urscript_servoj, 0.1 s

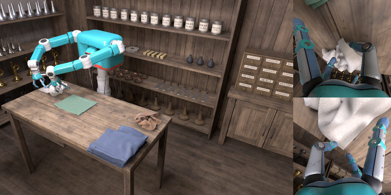R joints 72 43 -81 69 89 -77 40, 537 -257 849, -7 -2 -100, 100 0 -7, 35, tips 0 -24 123, 92 0 112, 0 24 123, -95 0 110. L joints 82 1 -79 33 -73 82 75, 482 -44 863, -31 -20 -93, 78 50 -37, 50, tips 0 32 124, 95 0 109, 0 -32 123, -96 0 109. Torso joints 469. Base. Camera 1404 1549 1774, -71 -50 -50, -59 81 3
servoj([1.2617, 0.7548, -1.4110, 1.2107, 1.5539, -1.3433, 0.6931]) # right
rq_move(183) # right
set_thumb([0.000, -0.024, 0.123]) # right
set_index([0.092, 0.000, 0.112]) # right
set_middle([0.000, 0.024, 0.123]) # right
set_ring([-0.095, 0.000, 0.110]) # right
servoj([1.4231, 0.0262, -1.3747, 0.5673, -1.2747, 1.4281, 1.3114]) # left
rq_move(153) # left
set_thumb([0.000, 0.032, 0.124]) # left
set_index([0.095, 0.000, 0.109]) # left
set_middle([0.000, -0.032, 0.123]) # left
set_ring([-0.096, 0.000, 0.109]) # left
set_torso([0.469])
set_base([0.000, 0.000, 0.0000])

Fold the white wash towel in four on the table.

servoj([1.2594, 0.7525, -1.4115, 1.2080, 1.5523, -1.3414, 0.6919]) # right
rq_move(184) # right
set_thumb([0.000, -0.025, 0.123]) # right
set_index([0.096, 0.000, 0.108]) # right
set_middle([0.000, 0.025, 0.123]) # right
set_ring([-0.097, 0.000, 0.108]) # right
servoj([1.4199, 0.0280, -1.3762, 0.5752, -1.2762, 1.4239, 1.3159]) # left
set_index([0.096, 0.000, 0.109]) # left
set_ring([-0.096, 0.000, 0.108]) # left
